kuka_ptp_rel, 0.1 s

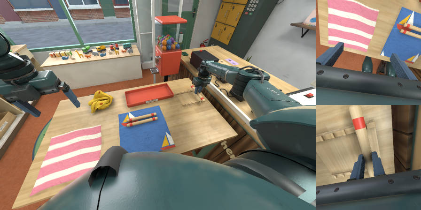R joints 72 44 -86 33 -90 74 -7, 558 -505 849, 0 -1 -100, -7 -100 1, 19. L joints 102 50 -90 106 100 -97 57, 439 216 1087, 0 0 -100, 0 -100 0, 110. Torso joints 434. Base. Head -20 48. Camera 103 -27 1361, 63 -23 -74, -34 -94 0

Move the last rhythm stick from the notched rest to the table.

R: PTP_REL {A1 0.73, A2 0.92, A3 -0.05, A4 1.59, A5 -0.22, A6 0.73, A7 0.72}
R: GRIP(12.5)
L: PTP_REL {A1 0.02, A2 0.02, A3 0.01, A4 0.06, A5 0.01, A6 -0.01, A7 0.04}
